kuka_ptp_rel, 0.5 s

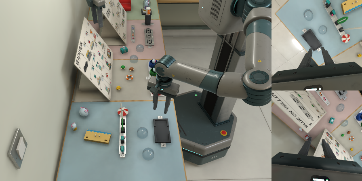R joints 83 52 -82 92 -94 92 23, 640 -363 205, -1 1 -100, -30 95 2, 47. L joints 81 57 -94 114 80 -81 -79, 534 319 127, 0 0 -100, 69 -73 0, 42. Torso joints 775. Base. Camera 928 1011 1061, -25 -65 -72, -93 36 1

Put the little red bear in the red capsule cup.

R: PTP_REL {A1 -3.46, A2 1.50, A3 -0.23, A4 -11.79, A5 -1.54, A6 -4.32, A7 -19.71}
